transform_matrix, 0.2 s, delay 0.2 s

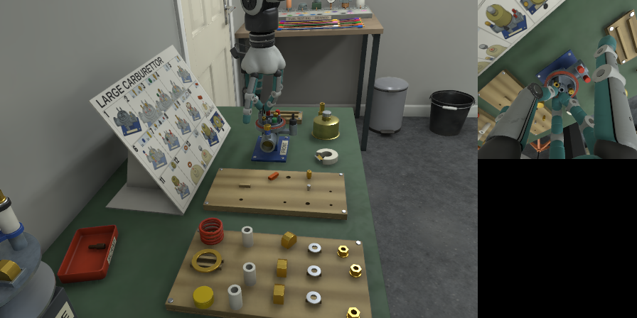R 668 -166 133, 0 0 -100, -96 -29 0, 3, tips 0 -12 146, 97 -32 142, 6 6 146, -6 6 147, -93 -30 143. Base. Camera 298 615 492, 44 -74 -51, -88 -47 -7
matrix: 0.290 -0.957 -0.001 0.668 -0.957 -0.290 0.003 -0.166 -0.003 0.000 -1.000 0.133; gripper: 0.003; thumb: 0.000 -0.012 0.146; index: 0.097 -0.032 0.142; middle: 0.006 0.006 0.146; ring: -0.006 0.006 0.147; little: -0.093 -0.030 0.143
base: 0.000 0.000 0.000

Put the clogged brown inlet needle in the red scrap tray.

matrix: 0.329 -0.944 0.027 0.611 -0.944 -0.329 0.013 -0.115 -0.004 -0.029 -1.000 0.149; gripper: 0.000; thumb: 0.000 -0.007 0.143; index: 0.101 -0.033 0.139; middle: 0.004 0.003 0.144; ring: -0.004 0.000 0.144; little: -0.091 -0.029 0.144
